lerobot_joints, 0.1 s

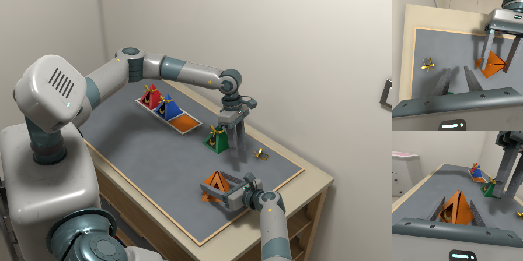R joints 58 14 -80 77 -51 46 -79, 549 204 56, -27 91 -31, 96 29 0, 80. L joints 82 48 -86 90 -87 75 -17, 673 267 95, 7 -26 -96, -85 -52 8, 42. Torso joints 689. Base. Camera 39 -761 1115, 33 72 -61, 91 -40 2
{"right_j1.pos": 58.1, "right_j2.pos": 14.2, "right_j3.pos": -79.7, "right_j4.pos": 77.3, "right_j5.pos": -50.7, "right_j6.pos": 45.7, "right_j7.pos": -79.5, "right_grip.pos": 63, "left_j1.pos": 81.8, "left_j2.pos": 47.8, "left_j3.pos": -85.7, "left_j4.pos": 90.0, "left_j5.pos": -86.8, "left_j6.pos": 75.0, "left_j7.pos": -16.9, "left_grip.pos": 33, "t1.pos": 688.8, "forward.pos": 0.0, "left.pos": 0.0, "turn_left.pos": 0.0}

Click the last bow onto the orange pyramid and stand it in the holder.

{"right_j1.pos": 58.2, "right_j2.pos": 14.1, "right_j3.pos": -79.8, "right_j4.pos": 77.4, "right_j5.pos": -50.8, "right_j6.pos": 45.6, "right_j7.pos": -79.4, "right_grip.pos": 63, "left_j1.pos": 84.9, "left_j2.pos": 33.8, "left_j3.pos": -90.2, "left_j4.pos": 68.9, "left_j5.pos": -91.6, "left_j6.pos": 83.3, "left_j7.pos": -17.0, "left_grip.pos": 33, "t1.pos": 688.8, "forward.pos": -0.1, "left.pos": 0.0, "turn_left.pos": 0.0}
